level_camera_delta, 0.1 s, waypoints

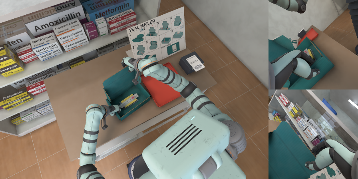R -38 727 465, -17 97 18, -68 -25 69, 26, tips 13 20 105, 17 58 106, 3 59 105. L -107 943 286, 3 100 2, -79 3 -62, 4, tips 13 -29 104, 18 -46 105, 4 -47 105. Base. Camera 1719, 0 91 42, 100 0 0

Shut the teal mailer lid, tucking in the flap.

R500500500501500501483t500509500i500490500m500491500 L501501500500500500496t501484494i499510496m500507497 B500500500
